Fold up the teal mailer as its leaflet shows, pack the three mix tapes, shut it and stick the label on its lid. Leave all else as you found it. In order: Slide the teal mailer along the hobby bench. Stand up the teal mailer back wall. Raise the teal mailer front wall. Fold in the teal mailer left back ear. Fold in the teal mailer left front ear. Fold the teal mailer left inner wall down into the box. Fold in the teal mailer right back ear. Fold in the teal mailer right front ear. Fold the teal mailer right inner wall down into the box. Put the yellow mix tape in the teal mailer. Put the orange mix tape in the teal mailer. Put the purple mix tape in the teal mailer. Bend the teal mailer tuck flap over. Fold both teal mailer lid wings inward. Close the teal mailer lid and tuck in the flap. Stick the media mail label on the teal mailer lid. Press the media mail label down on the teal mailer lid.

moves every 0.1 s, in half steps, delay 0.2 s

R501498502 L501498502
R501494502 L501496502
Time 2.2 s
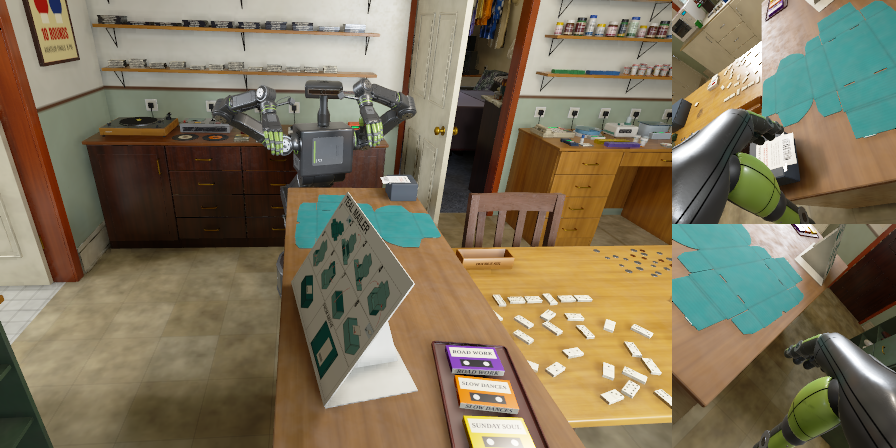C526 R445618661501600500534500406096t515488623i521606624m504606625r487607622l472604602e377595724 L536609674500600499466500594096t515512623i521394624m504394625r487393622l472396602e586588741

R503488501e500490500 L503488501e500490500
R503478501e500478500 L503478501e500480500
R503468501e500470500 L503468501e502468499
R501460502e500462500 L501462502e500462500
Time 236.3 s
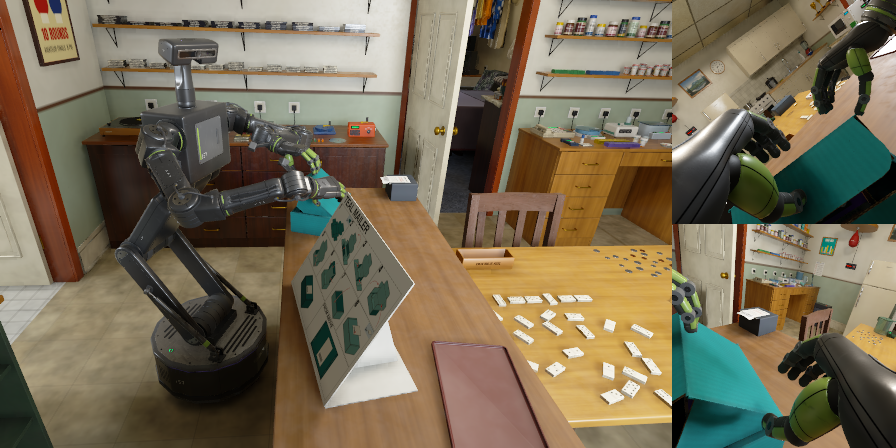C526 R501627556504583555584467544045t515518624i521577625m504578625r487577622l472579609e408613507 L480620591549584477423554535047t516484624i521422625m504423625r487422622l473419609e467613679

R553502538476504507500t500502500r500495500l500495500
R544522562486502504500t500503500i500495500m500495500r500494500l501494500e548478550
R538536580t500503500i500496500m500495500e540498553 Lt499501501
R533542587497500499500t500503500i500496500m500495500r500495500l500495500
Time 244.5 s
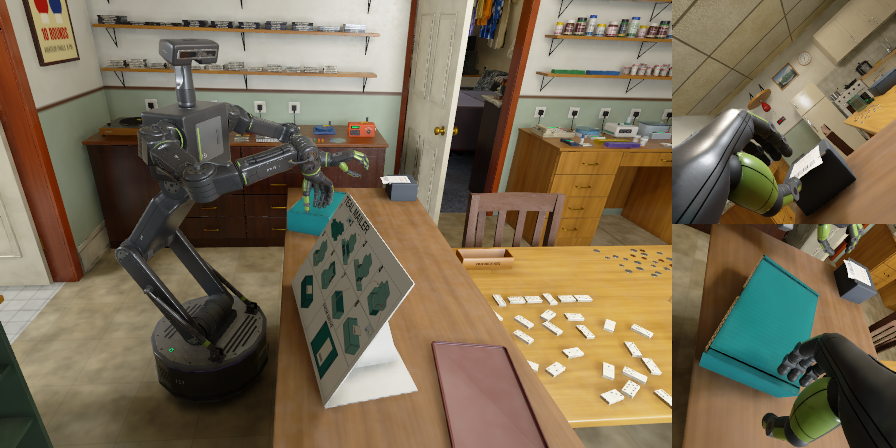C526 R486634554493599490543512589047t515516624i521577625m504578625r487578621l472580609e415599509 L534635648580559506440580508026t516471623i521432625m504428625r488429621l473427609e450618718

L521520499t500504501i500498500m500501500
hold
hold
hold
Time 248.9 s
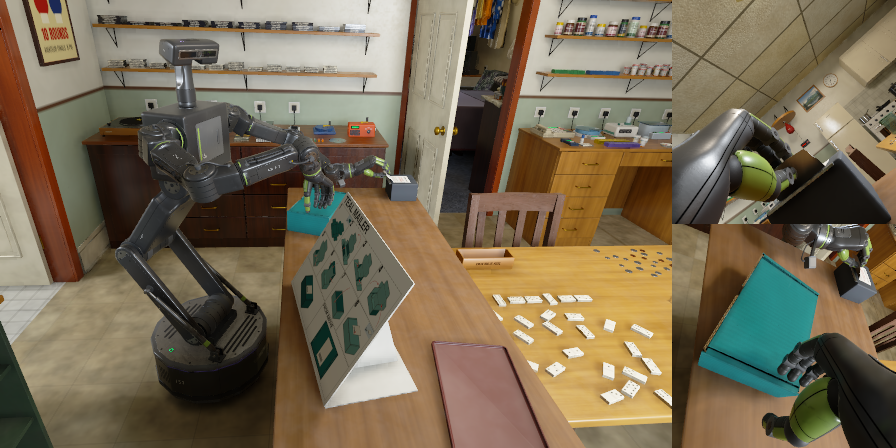C526 R487634554493599490543512589047t515516624i521577625m504578625r487578621l472580609e415599509 L560635652591540508459591509000t515458624i521445624m504448625r488450621l472448609e456621707

L519448500m500502499
L526448501499500498500
L527452503499500503500t500493498
L523450503499500505500
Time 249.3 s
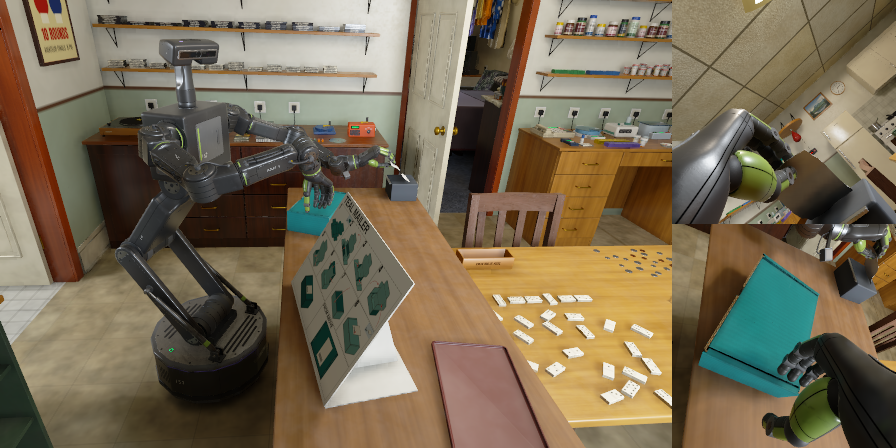C526 R487634554493599490543512589047t515516624i521577625m504578625r487578621l472580609e415599509 L564624652593537508463592509000t515458623i521445624m504448625r488450621l472448609e458618706

L515442503500500507500
L508440502500500507500e512464500
L503460501499500505500
hold
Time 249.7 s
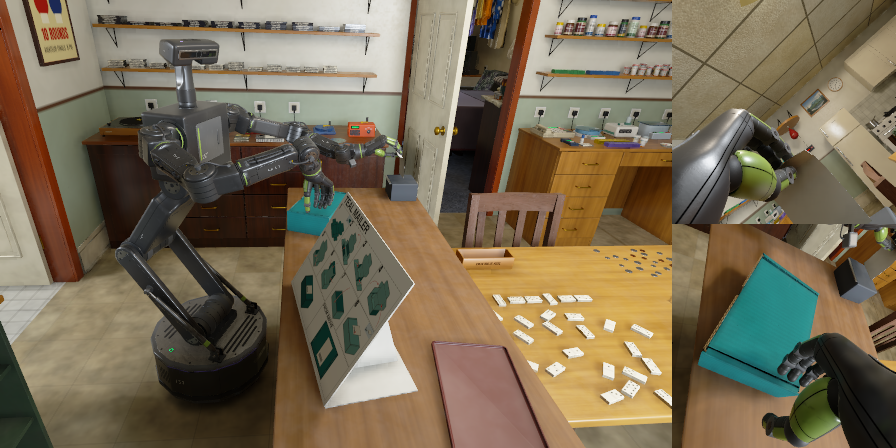C526 R487634554493599490543512589047t515516624i521577625m504578625r487578621l472580609e415599509 L568613652591541508458590509000t515458623i521445624m504447625r488450621l472448609e460611706

L497498499
hold
hold
hold
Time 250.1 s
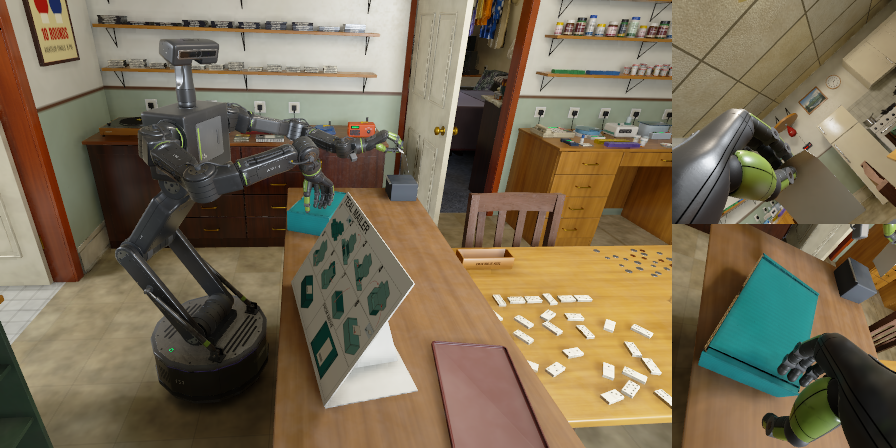C526 R487634554493599490543512589047t515516624i521577625m504578625r487578621l472580609e415599509 L568611652590543508457590508000t515457624i521444624m504447625r488450621l472448609e460610706

L496496500
hold
hold
hold
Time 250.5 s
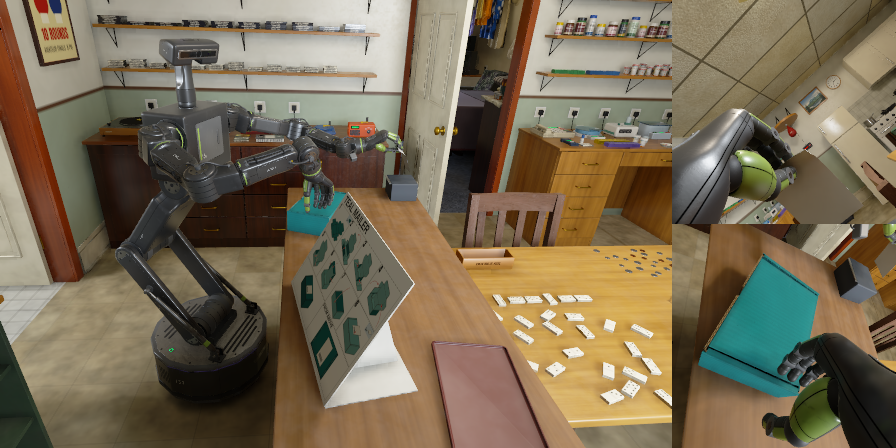C526 R487634554493599490543512589047t515516624i521577625m504578625r487578621l472580609e415599509 L568611652590543508457590508000t515457624i521444624m504447625r488450621l472448609e460610706

L466498474501506497500t499495498
L434498446501510495500t499496498
L421498433501512495500t499497499i500502500
L423498432501512495500i500501500e497510499
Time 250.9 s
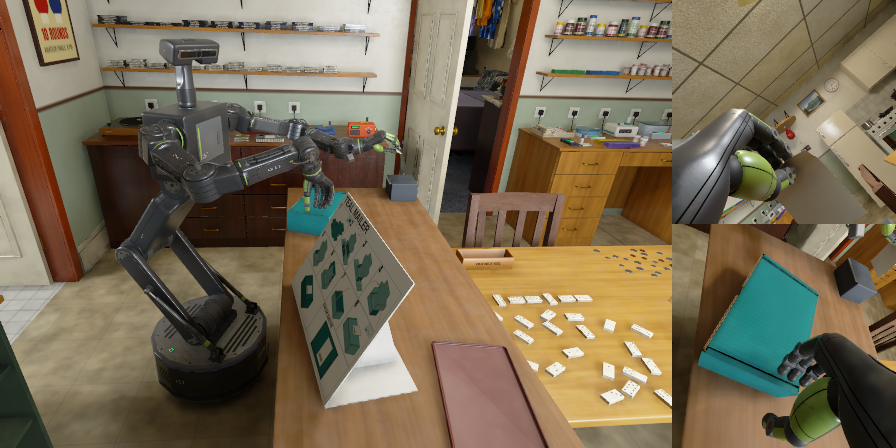C526 R487634554493599490543512589047t515516624i521577625m504578625r487578621l472580609e415599509 L562611647591541504459591510000t515458623i521445624m504447625r488450621l472448609e459612708

L423500432500512496500e500508496
L424500434500512496500e500512493
L424500434502512496500t499497499m500501500e502514487
L424498434501512495500e503516482
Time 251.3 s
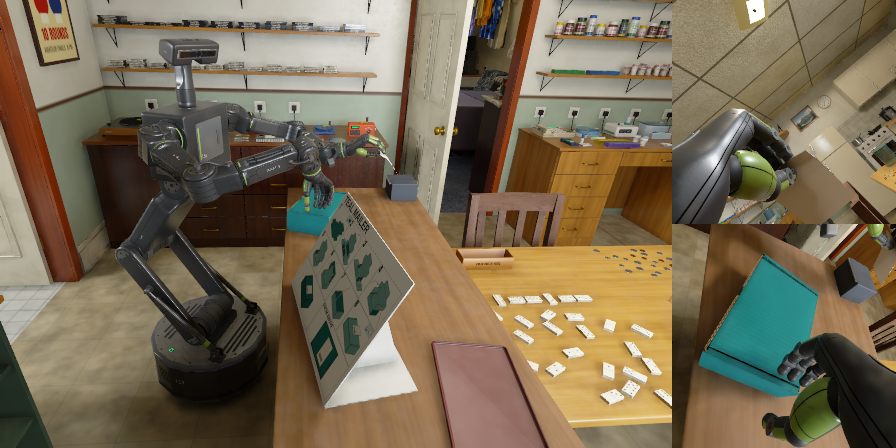C526 R487634554493599490543512589047t515516624i521577625m504578625r487578621l472580609e415599509 L545612632593538496463592514000t515458624i521444625m504448625r488450621l472448609e458614707

L424498434501512495500e504516479
L424502434500512496500m500502499l500501500e506518475
L425500435500512496500e506520471
L425500435501512495500e506520466
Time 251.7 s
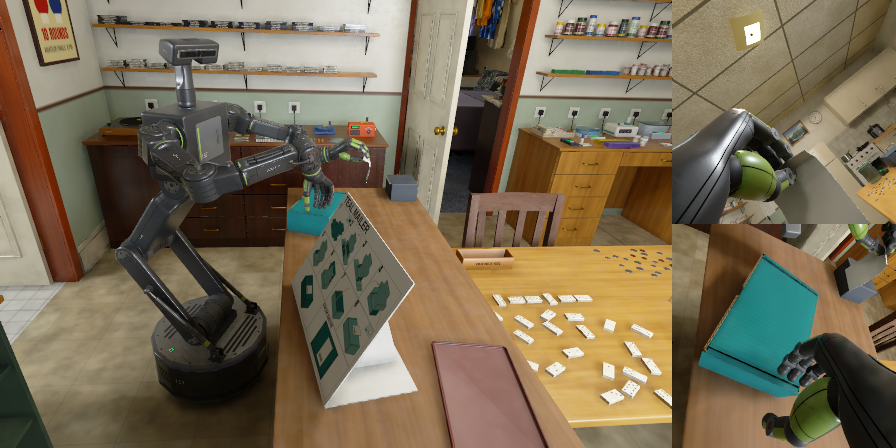C526 R487634554493599490543512589047t515516624i521577625m504578625r487578621l472580609e415599509 L529612617593534488468593518000t515458624i521444625m504447625r488450621l472448609e459617703

L425498435501512495500e508516463
L424500434500512496500e508518458
L424500434500512496500e508522454
L425498435501512495500e506522450
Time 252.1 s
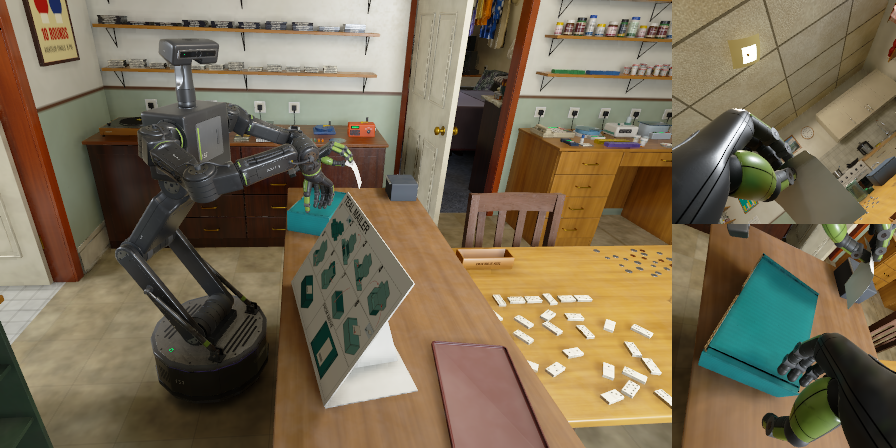C526 R487634554493599490543512589047t515516624i521577625m504578625r487578621l472580609e415599509 L512612603593531480473594521000t515458624i521444625m504448625r488450621l472448609e460622695

L425500435501512495500e505520449
L426500437501512495500e501520446
L436510447501510497500e498520453
L451516459501508497500
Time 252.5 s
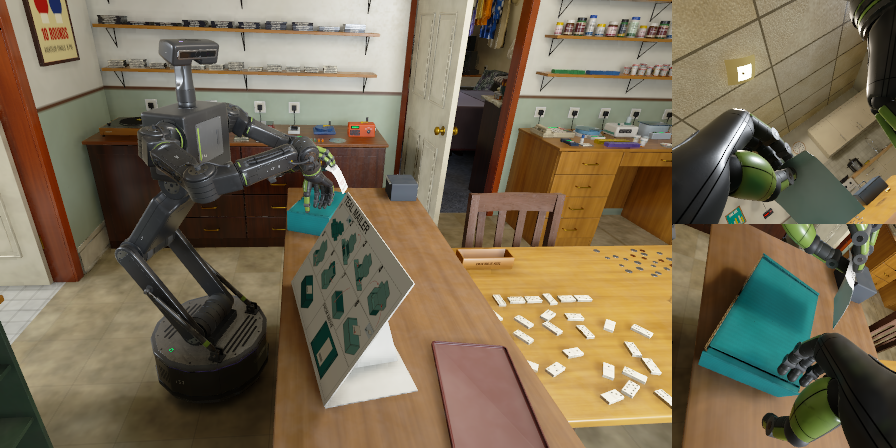C526 R487634554493599490543512589047t515516624i521577625m504578625r487578621l472580609e415599509 L496612589592528472479595524000t515458624i521444625m504448625r488450621l472449609e461626684

L473512479
L490504494
hold
hold
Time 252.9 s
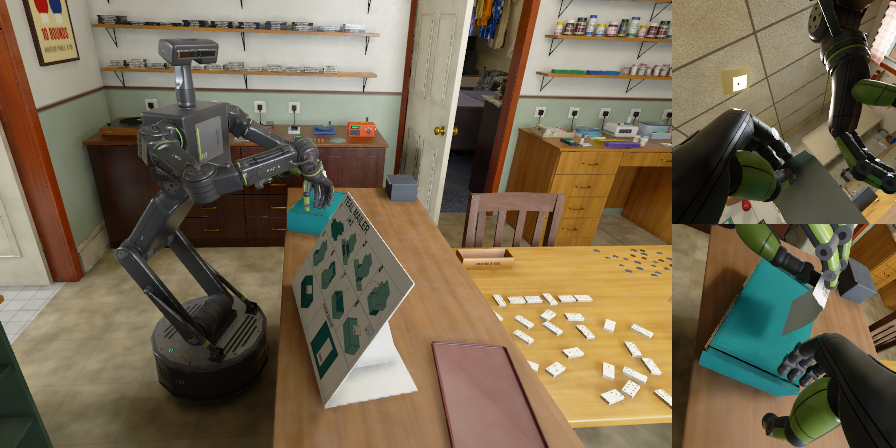C526 R487634554493599490543512589047t515516624i521577625m504578625r487578621l472580609e415599509 L490615583591527469481595525000t515458624i521444625m504448625r488450621l472449609e460629679

hold
hold
L499496503
L500498504
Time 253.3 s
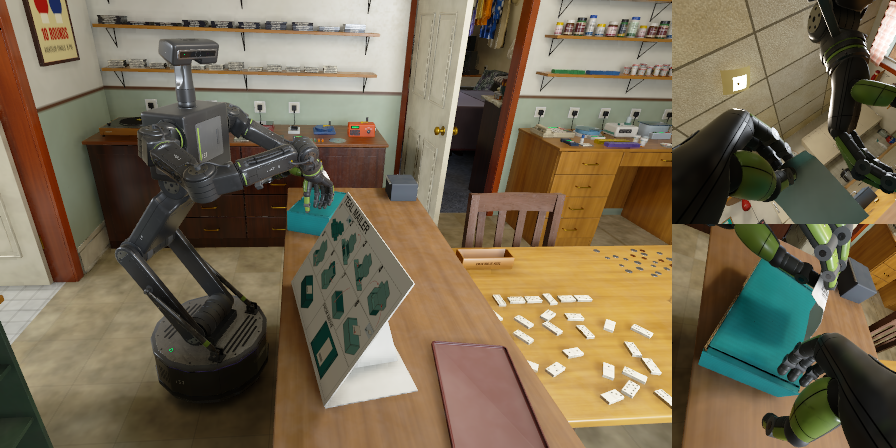C526 R487634554493599490543512589047t515516624i521577625m504578625r487578621l472580609e415599509 L490615583591527469481595525000t515458624i521444625m504448625r488450621l472449609e460629679

hold
L499498503
hold
hold
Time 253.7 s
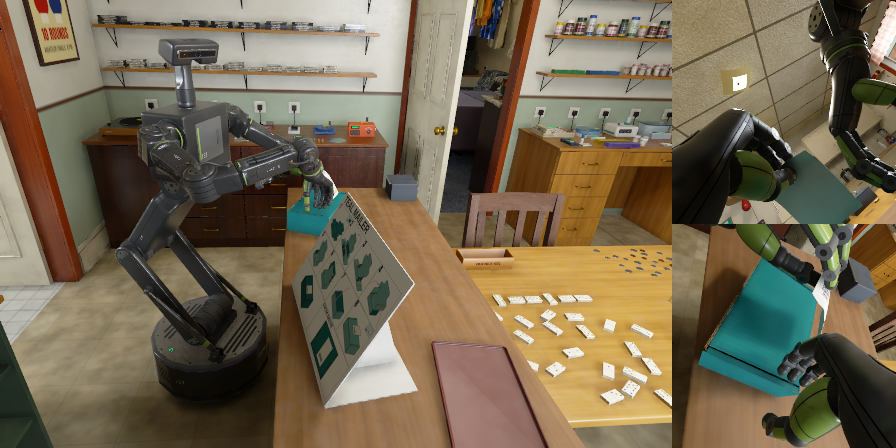C526 R487634554493599490543512589047t515516624i521577625m504578625r487578621l472580609e415599509 L490615583591527469481595525000t515458624i521444625m504448625r488450621l472449609e460629679

L496516500498502501500
L496534500498502504500
L496538500
L494532501e495510499
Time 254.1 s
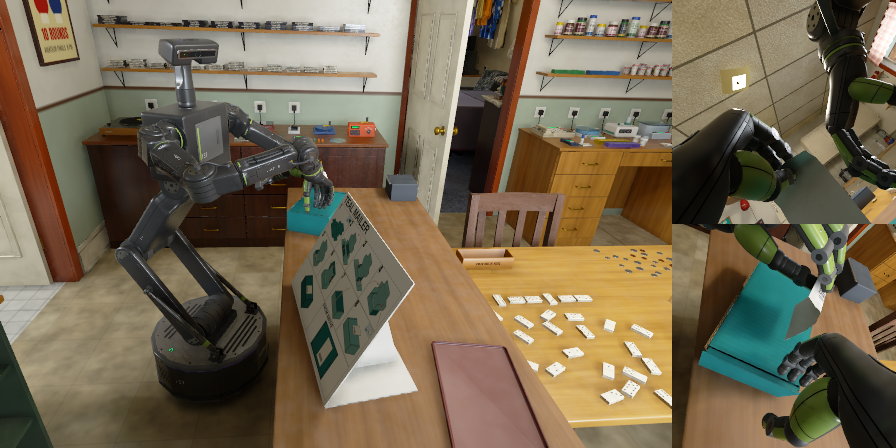C526 R487634554493599490543512589047t515516624i521577625m504578625r487578621l472580609e415599509 L490619583591528468480595524000t515458624i521444625m504448625r488450621l472449609e459631679

L485526506501500502500
L476520510501498506500
L473522509502500508500
L475524508502500508500
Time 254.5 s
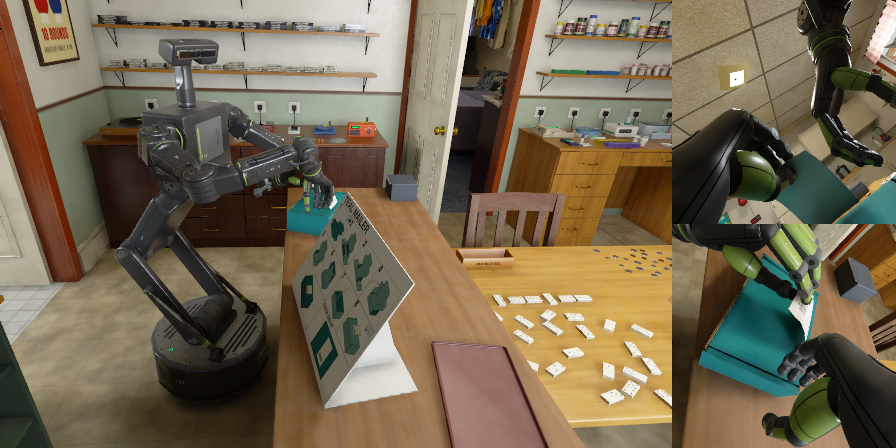C526 R487634554493599490543512589047t515516624i521577625m504578625r487578621l472580609e415599509 L487625584590530469477594525000t515458624i521444625m504448625r488450621l472449609e457634680

L477528509502500508500
L481528507502500508500
L483530507502500508500e493508504
L485528506502500508500
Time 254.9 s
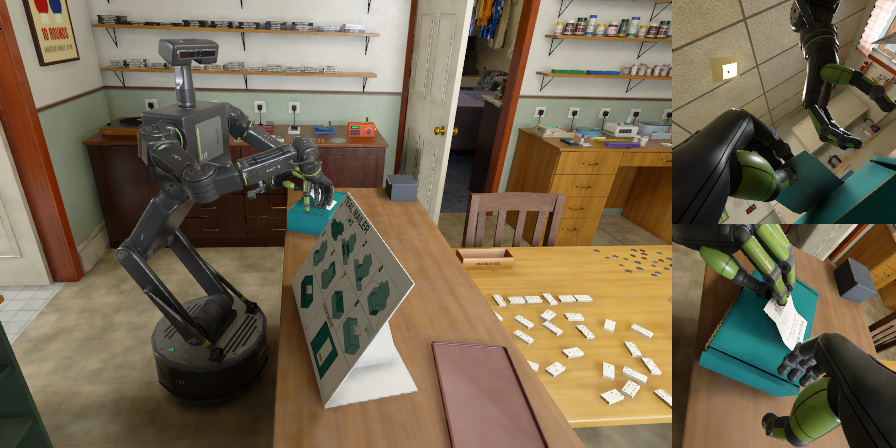C526 R487634554493599490543512589047t515516624i521577625m504578625r487578621l472580609e415599509 L482632585588536469472592527000t515458624i521444625m504448625r488450621l472449609e455637680

L491518505
hold
hold
hold
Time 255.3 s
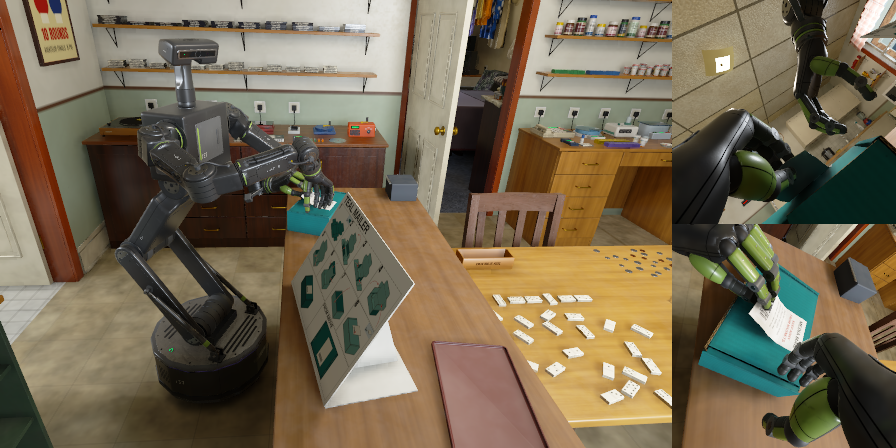C526 R487634554493599490543512589047t515516624i521577625m504578625r487578621l472580609e415599509 L480636586587539470469591528000t515458624i521444625m504448625r488450621l472449609e454639681

R510502541
R522506580
R526508596e547496551
R526508587
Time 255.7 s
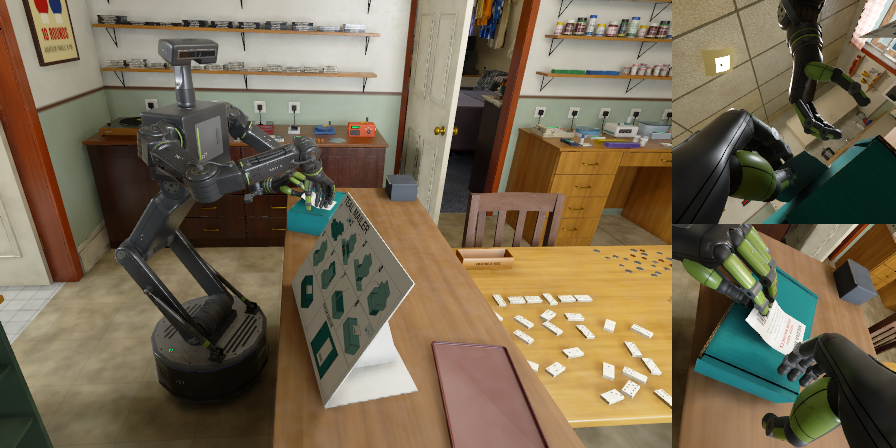C526 R489635562493599490543512589047t515516624i521577625m504578625r487578621l472580609e419600513 L480636585587539470469591528000t515458624i521444625m504448625r488450621l472449609e454639681

R515516561
R505528532
R500536512
R499534505 Lt499498499
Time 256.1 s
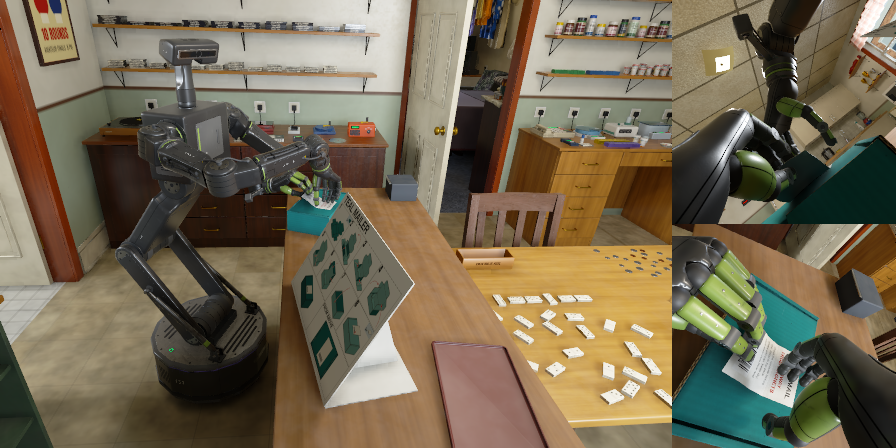C526 R493639575493599489543513589046t515516624i521577625m504578625r487578621l472580609e425601521 L481636586587539470469591528000t515458624i521444625m504448625r488450621l472449609e454639681

R498532501 Lt500499500i500501500m500501500
Ri500505501m500506502 Lt500500499i500499500m500499500r500499500l500499500
Ri500507502m499507502 Lt500502499i500496500m500496500r500496500l500496500
R495528496i500509502m499509503 Lt500504499i500494500m500494500r500494500l499494500
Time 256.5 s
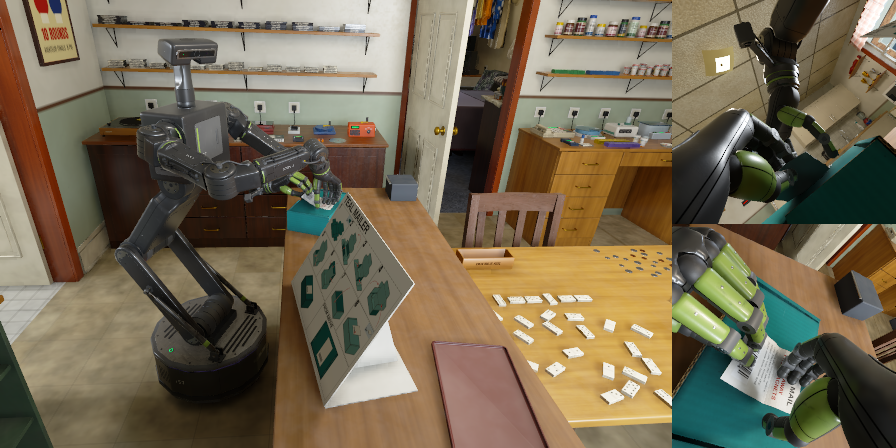C526 R494641577495600492544510589041t515516624i521572624m504572623r487578621l472580609e425602521 L480636586587539470469591528000t515461624i521445625m504448625r488450621l472448609e454638681

Ri500510502m499510503 Lt500508500i500494500m500491500r500488500l500490500
Ri500511502m500511503 Lt500508501
Ri501512502m500511503 Lt500507501i500498501l500493500
Ri501513502m500512503 Lm500498501l500496500
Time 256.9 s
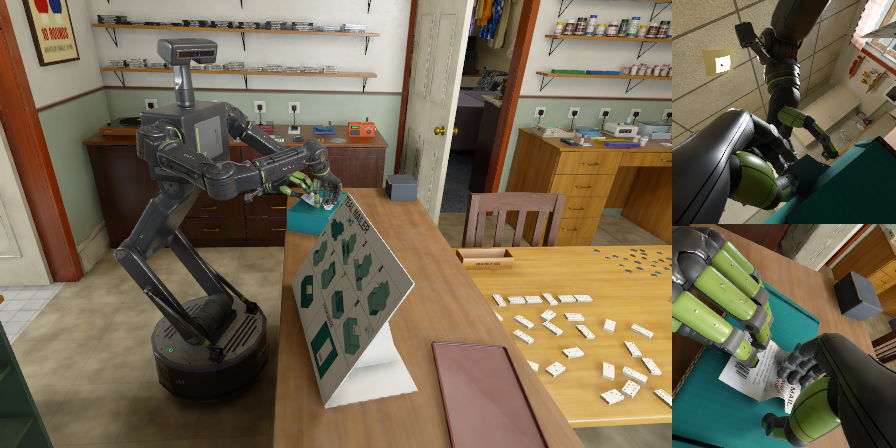C526 R494641577495600492544509589042t515516624i521573624m504573624r487578621l472580609e425602521 L480636586587539470469591528014t515468624i521438625m504439625r488439621l472439609e454638681

Ri501513502m500512503
Ri501514502m500513503
Ri500514502
Ri500515501m500512503 Lt499499500
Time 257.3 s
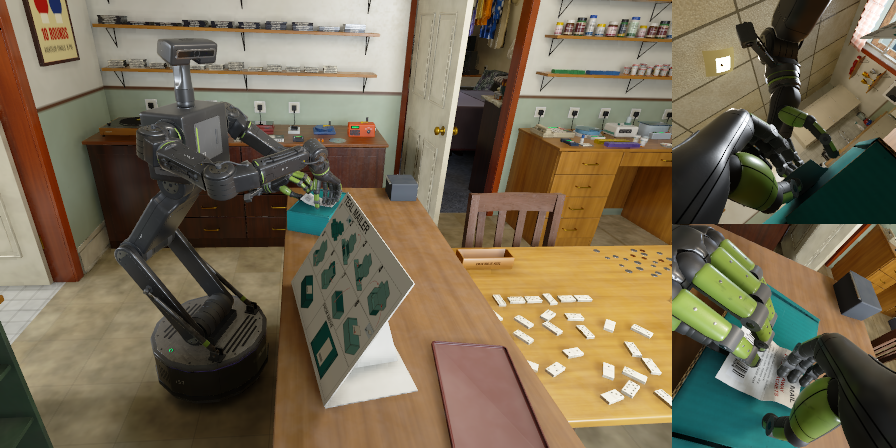C526 R494640576495600492544509589044t515516624i521574625m504576624r487578621l472580609e425602521 L480636585587539470469591528020t515472625i521437626m504437626r488437621l472435609e454638681

Rm499512503
Ri500516501
Lt500498500
Ri501517500m500512503 Lt500498499
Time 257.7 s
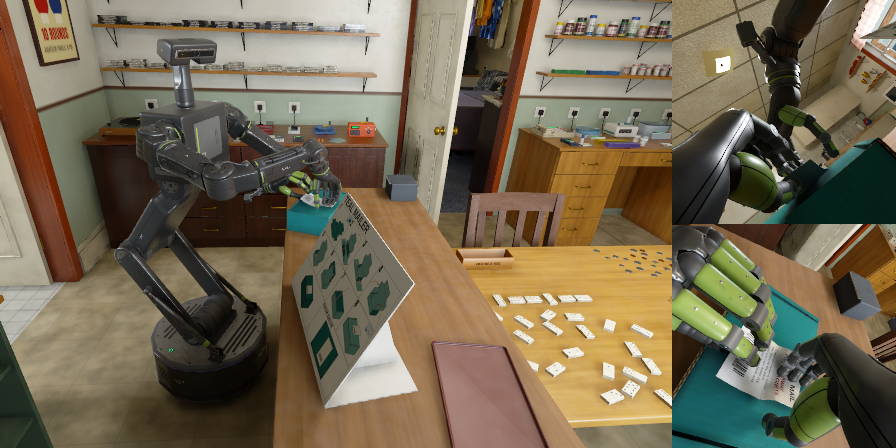C526 R493640576495600492544509589045t515516624i521575625m504577625r487578621l472580609e425602521 L480636585587539470469591528019t515471625i521437626m504437626r488437621l472435609e454638681

Ri501517500 L504500502
Ri501517500 L506502503t500498499
Ri501517500
Lt500499500
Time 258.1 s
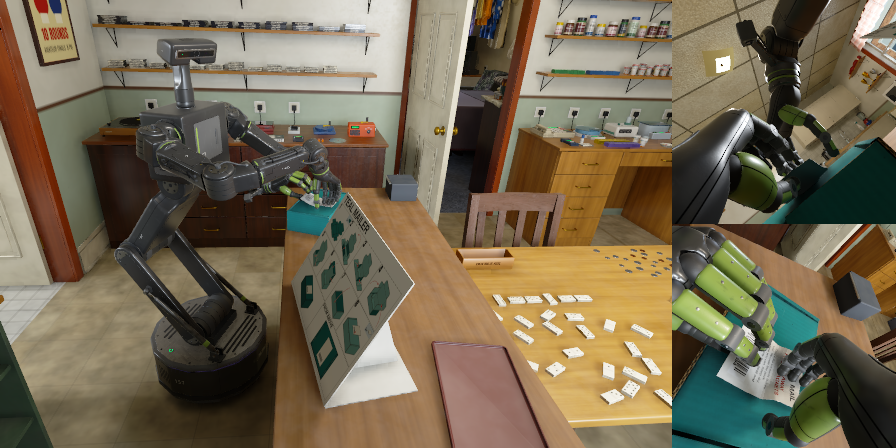C526 R493640576495600492544509589046t515516624i521577626m504578625r487578621l472580609e425602521 L480636585587539470469591528017t515469624i521437626m504437626r488437621l472435609e454638681

hold
hold
Rm499512503
Lt500501501
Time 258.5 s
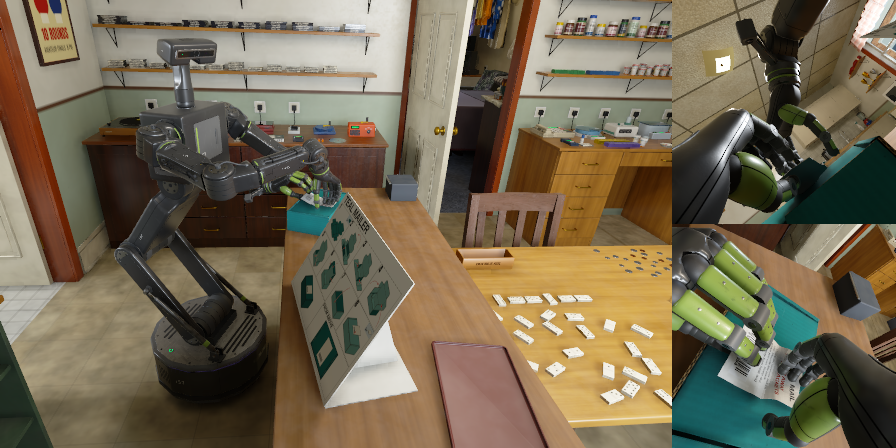C526 R494640576495600492544509589047t515516624i521579625m504578625r487578621l472580609e425602521 L480636586587539470469591528016t515468624i521437626m504437626r488437621l472435609e454638681

hold
Ri501511500
hold
Ri501507500
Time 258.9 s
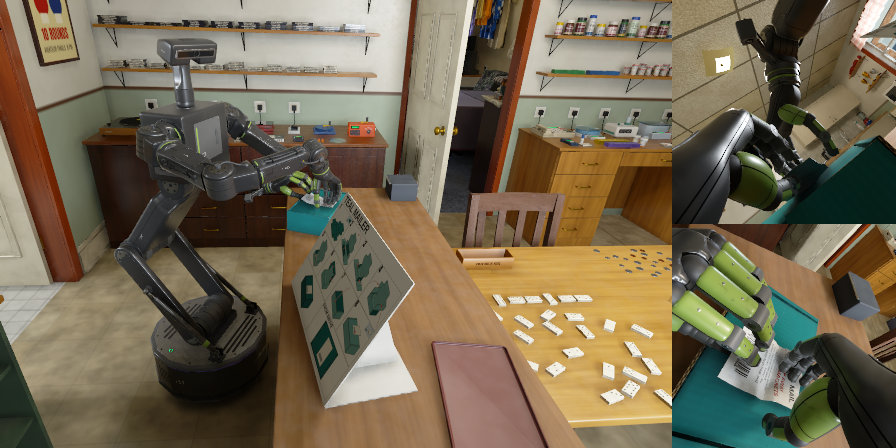C526 R494640576496600493544509589050t515516624i521583626m504578625r487578621l472580609e425602521 L481636586587539470469591528017t515469625i521437626m504437626r488437621l472435609e454638681

Ri501506500m500511503 L502498503t500502500i500499500m500499500r500499500l500499500
Ri501505500 L498498504
Ri500504501 L494496506t499504500i500498500m500498500r500497500l500498500
Ri500503501 L491496505i500498500r500498500l500498500
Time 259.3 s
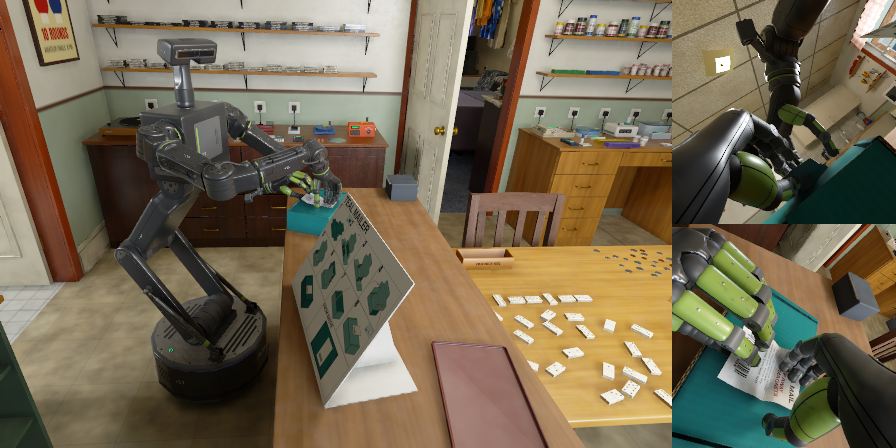C526 R494640576496600493544508589050t515516624i521583625m504578625r487578621l472580609e425602521 L480636586587539470469591528018t516470625i521437626m504437626r488436621l472434609e454638681

Ri500503501 L490494506t498503499i500497500m500497500r500497500l500497500
Ri500502500 L483494507
Ri500501500 L480494509t498501499i500497500m500497500r500498500l500498500
L476494510t497500498
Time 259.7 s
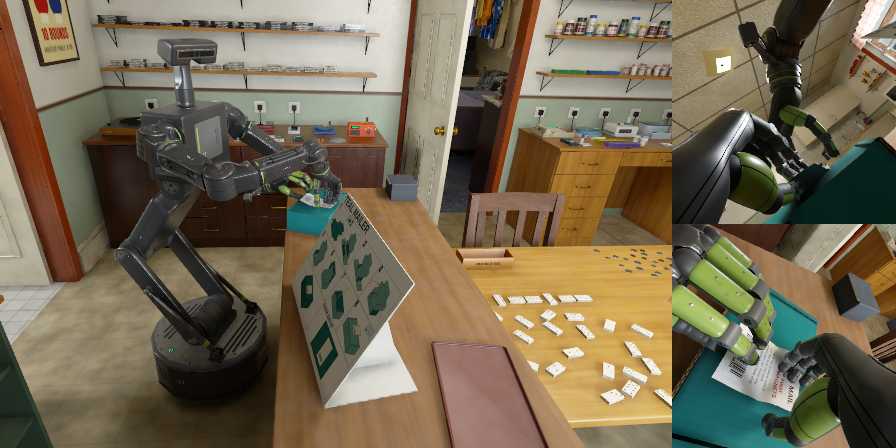C526 R494640576496600493544508589049t515516624i521582626m504577626r487578621l472580609e425602521 L479636586587539470469591528026t517476625i521434626m504434626r488433621l472432609e454639681

Ri499500500 L476494507t499498498i500499500r500499500l500499500
Ri499501501m499512503 L483494503t500497499
Lt501498501
Ri500500501m499511503
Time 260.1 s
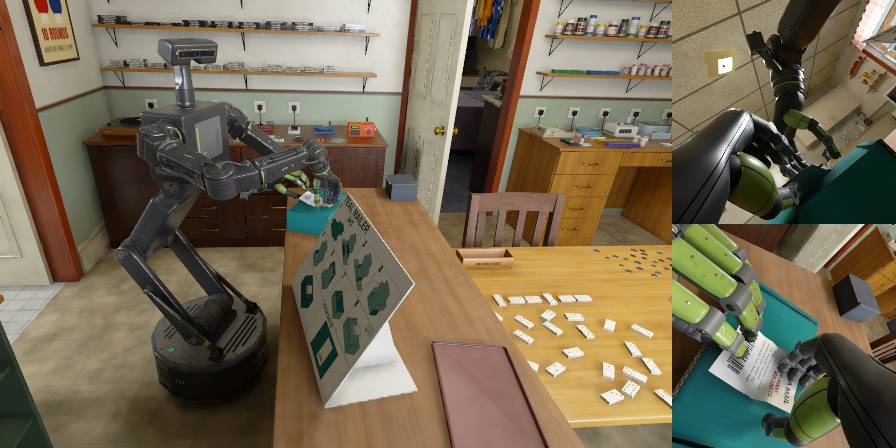C526 R494640577496600493544508590049t515516624i521580626m504579625r487578621l472580609e425603521 L475635588587539470469591527028t514475623i521432626m504432626r487432621l472430609e453640682

Ri500499500
hold
Ri500498499
Ri500498500m499510503 L501500497
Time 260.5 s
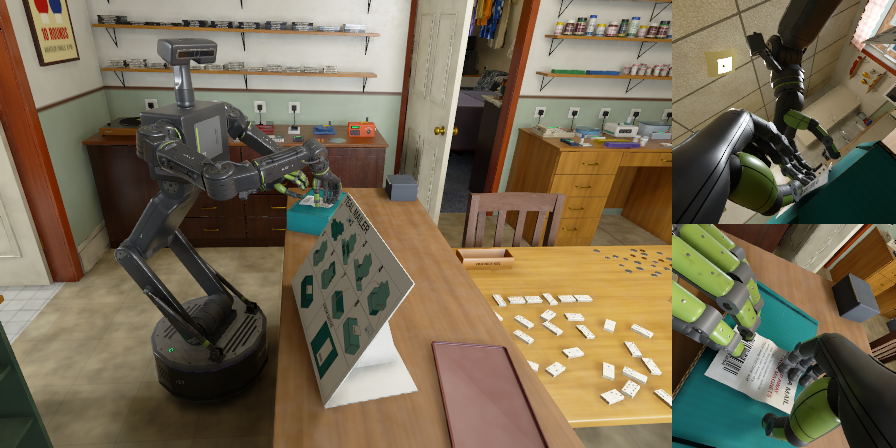C526 R494640577496600493544508590049t515516624i521580626m504579625r487578621l472580609e425603521 L475635588587539470469591528027t515474625i521432626m504432626r487432621l472430609e453640682

Ri500497500
hold
Ri500497500 L502500499
Ri500496500m500511503
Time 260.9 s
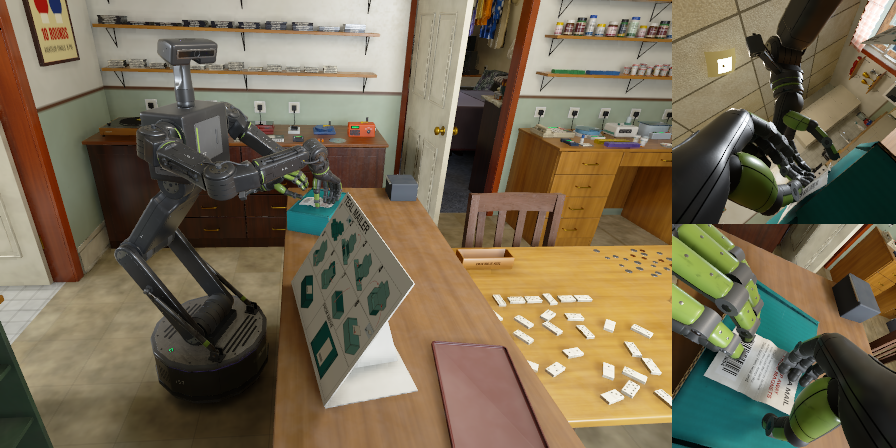C526 R494640577496600493544508590048t515516624i521580625m504578625r487578621l472580609e425603521 L475635587587539470469591528027t515474625i521432626m504432626r487432621l472430609e452640681

L500500500t500502500i500498500m500498500r500498500l500498500
Rm500511503 L484498505e501500497
Ri500495500 L465496511501500502500t500503500i500497500m500498500r500497500l500497500e496506498
L469490511503498510500e495506496
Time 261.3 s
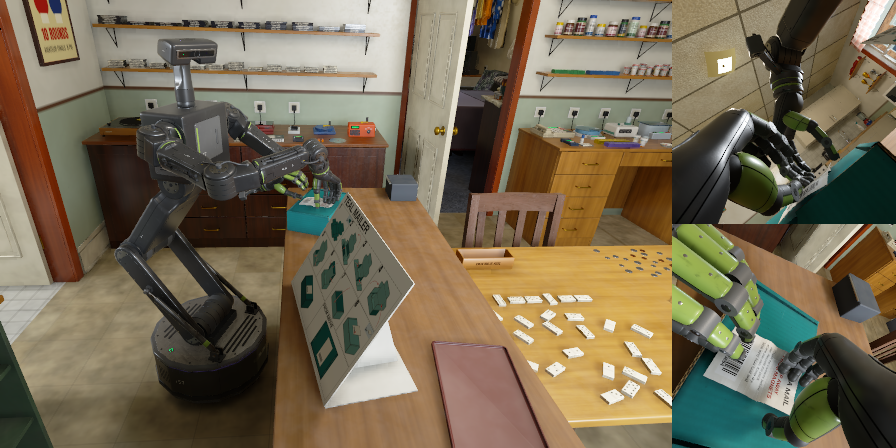C526 R494640577496600493544508589048t515516624i521580625m504578625r487578621l472580609e425603521 L474635588587539470469591528030t515475625i521431626m504430626r487430621l472429609e453640681

L485484506505498520500t500503500i500498500m500498500r500498500l500497500e499500491
Ri500494500 L498480504507498528500r500498500e506496487
L501482502509498532500t500502500i500498500m500498500r500498500l500498500e509494483
Ri500494500 L501482502509498532500t501502500m501498500r500498500l500498500e508492479
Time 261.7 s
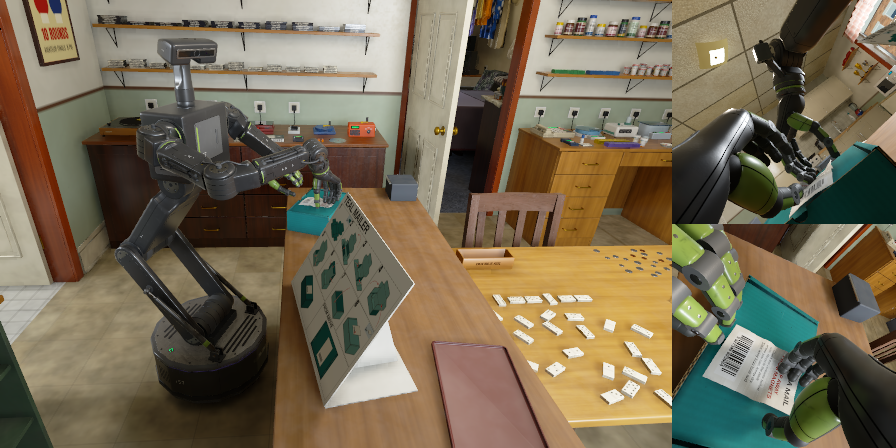C526 R494640577496600493544508589048t515516624i521579625m504578625r487578621l472580609e425602521 L469633590583549472459586530034t515478625i521428626m503429626r487428622l473426609e452641680

Ri500493500 L503480501507498531500t501502500i500498500m501497500r500498500l500498500e509492476
L504482502507498531500t500502500i500498500r500498500l500498500e508492474
L502482503508498530500e507490473
L501488502507498519500t500501500
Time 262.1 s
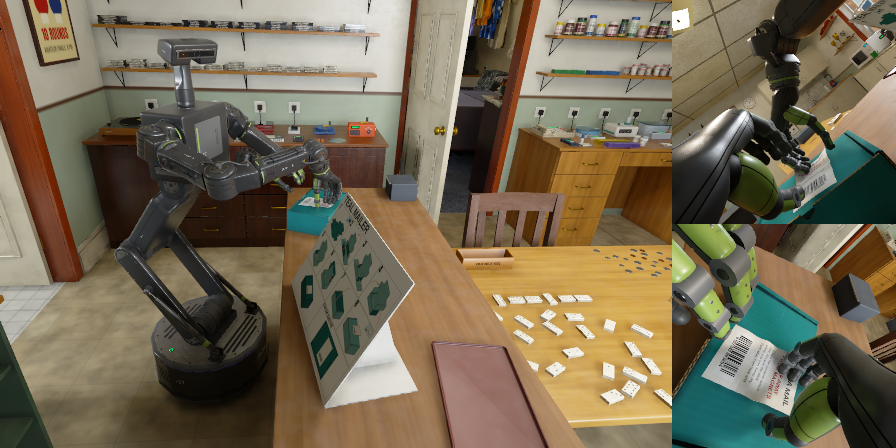C526 R494640577496600493544508589047t515516624i521579626m504577625r487578621l472580609e425603521 L469629591567570477438570534040t515480625i521426626m504425626r487425622l473423609e454639675

Ri500492499
Rm499512503
hold
hold
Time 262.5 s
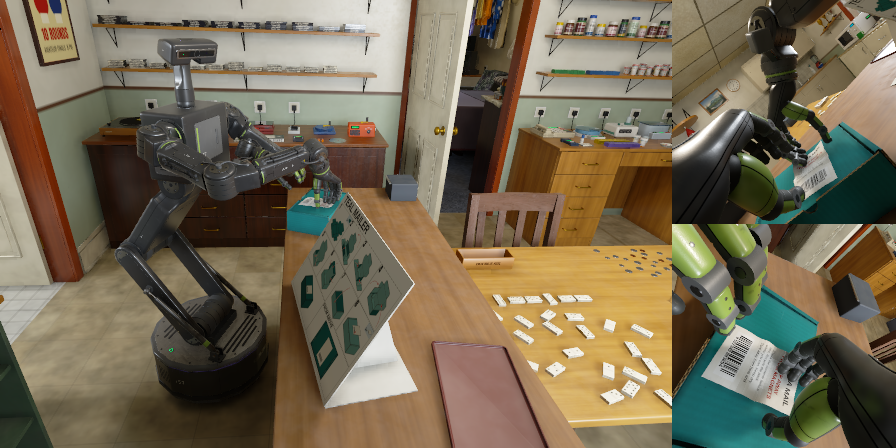C526 R494640577496600493544508589047t515516624i521579626m504577625r487578621l472580609e425603521 L469628591561577480432564536041t515481625i521425626m504425626r487424622l473423609e455638672

Ri500492499
Rm499513503 Lt512494500i500491500m499496501
Lt538477494i502469496m499479503r499489501l499497500
Lt551456480i504449486m500458499r498470500l495485497
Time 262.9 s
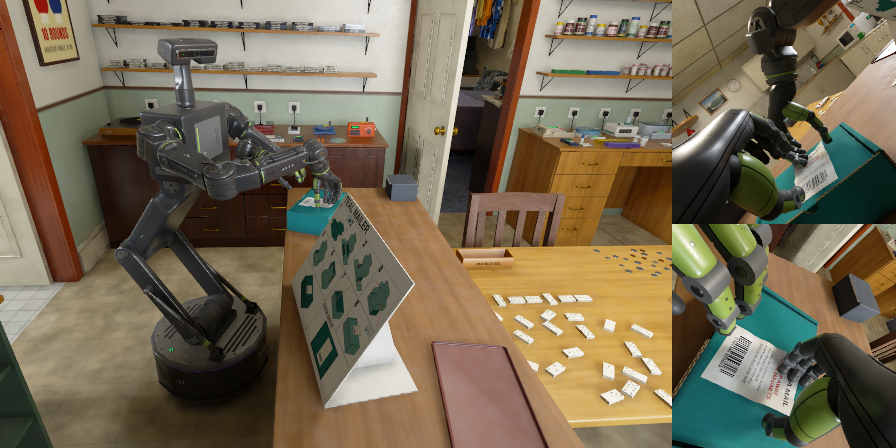C526 R494640578496600493544508589047t515516624i521579625m504577625r487578621l472580609e425603521 L469628591561577480432564536042t518480625i521423626m504424626r487424622l473423609e455638672

Ri500491500m499514503 Lt539440463i505447475m500441486r497450490l491473491
Lt504436455i503465477m501447476r497450480l490466483
Lt487456467i502484485m501472483r498468482l493474484
Lt484479485i501493493m500489491l497486489
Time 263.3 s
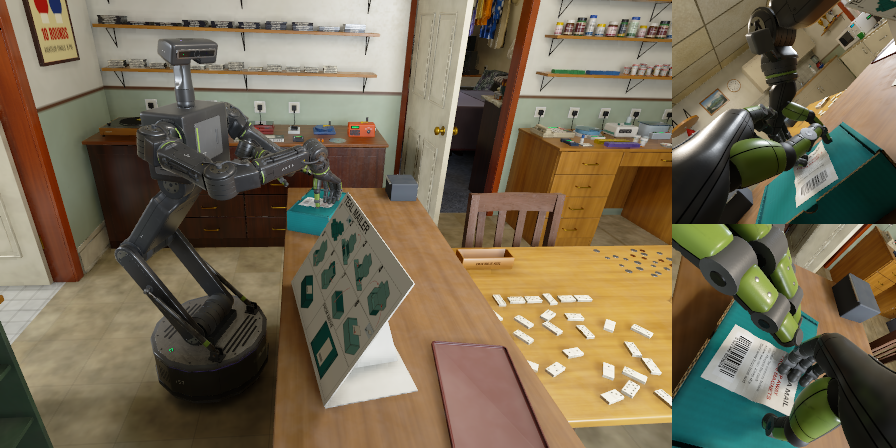C526 R494640578496600493544508589047t515516624i521579626m504577625r487578621l472580609e425603521 L469628591561577480432564536040t573418589i526364604m504362616r484374614l464395601e455638672

Rm499514503 Lt492495498m500493493r499492492l499495494
R494530490i500490499 L500502500499500503500t497499501r499493493l499497496
R495514487 L497518511500500512500l499496495
R493496481m500514503 L494538525502500522500
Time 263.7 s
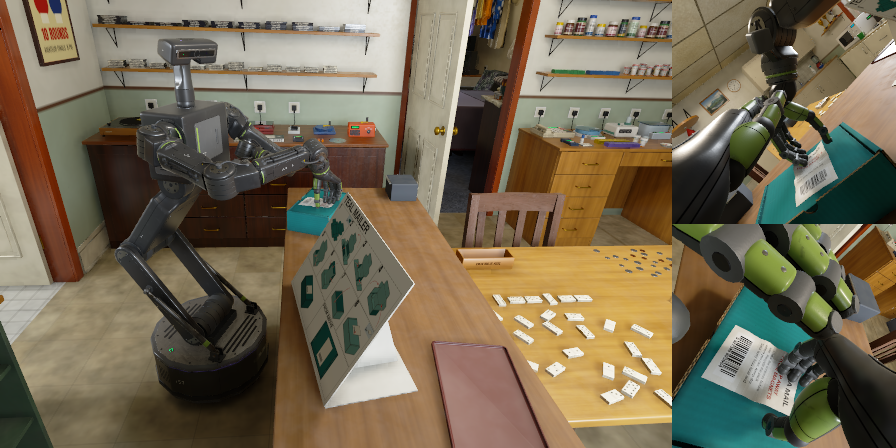C526 R494640577496600493544508589045t515516624i521575625m504578625r487578621l472580609e425603521 L469628591561577480431564536030t557397575i527356597m504348603r483357599l461381589e455638672

R487488459i500505500 L492550533501500530500t499499499
R479486436i500508500m499505501 L490546534501500530500
R472486417m499497500 L490528522501500518500
R467486413m500490498e457492451 L494510506501502506500
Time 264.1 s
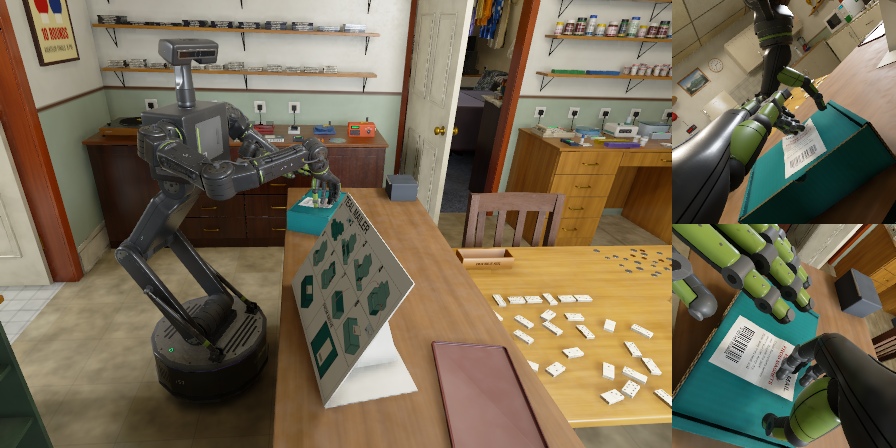C526 R492638569493599490544512589052t515516624i521574625m504591628r487578621l472580609e422601517 L467638597545587480421549536030t556396575i527356597m504347602r482355597l460378585e451643679

R473502430i500502501m501489498e464496463 L521512492506508510500e511486514
R483520455m501491498 L552522486512514521500e520474518
R492534479 L570528484515516529500e521470516
R497536495 L570528484515518529500
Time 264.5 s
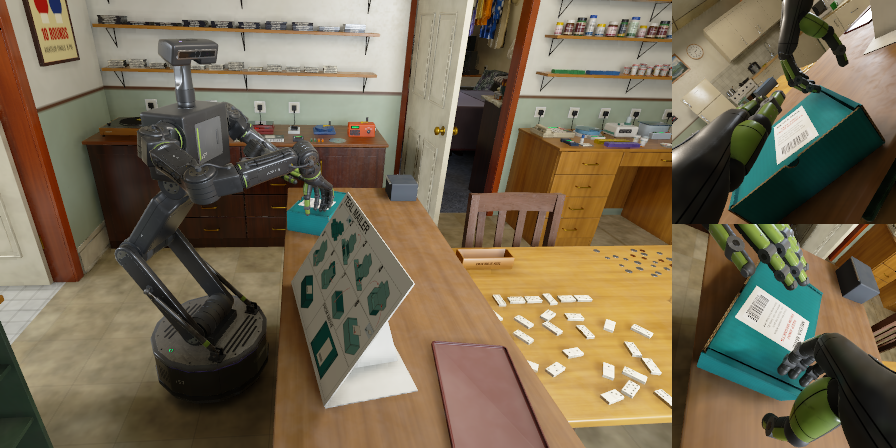C526 R486639554494599490544512589048t515516624i521578626m504580626r487578621l472580609e414601509 L471643596535592483418539543029t555396574i527356597m504347602r482355597l460378585e452641682

R496532498 L545516490508512518500
hold
Ri500503500m499503503
hold
